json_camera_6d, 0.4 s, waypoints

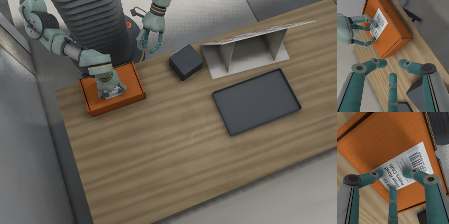R -239 -97 1120, -2 27 96, 64 -73 23, 47, tips 0 -31 146, 27 16 147, -27 16 146. L -92 -265 1085, -33 74 58, -24 -66 71, 30, tips 0 23 147, 20 -12 146, -20 -11 147. Base. Camera 1956, 2 -27 -96
{"right": {"position": [-0.239, -0.097, 1.120], "rotation": [-0.768, -0.620, 0.158, 0.640, -0.735, 0.226], "gripper": 0.047, "thumb": [0.000, -0.031, 0.146], "index": [0.027, 0.016, 0.147], "middle": [-0.027, 0.016, 0.146]}, "left": {"position": [-0.092, -0.265, 1.085], "rotation": [-0.914, -0.091, -0.396, -0.242, -0.661, 0.710], "gripper": 0.030, "thumb": [0.000, 0.023, 0.147], "index": [0.020, -0.012, 0.146], "middle": [-0.020, -0.011, 0.147]}, "base": [0.000, 0.000, 0.000]}

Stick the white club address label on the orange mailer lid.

{"right": {"position": [-0.243, -0.105, 1.084], "rotation": [-0.771, -0.619, 0.149, 0.636, -0.740, 0.219], "gripper": 0.048, "thumb": [0.000, -0.032, 0.146], "index": [0.027, 0.016, 0.146], "middle": [-0.028, 0.015, 0.147]}, "left": {"position": [-0.091, -0.264, 1.085], "rotation": [-0.913, -0.091, -0.397, -0.243, -0.661, 0.710], "gripper": 0.030, "thumb": [0.000, 0.023, 0.147], "index": [0.020, -0.012, 0.146], "middle": [-0.020, -0.012, 0.147]}, "base": [0.000, 0.000, 0.000]}
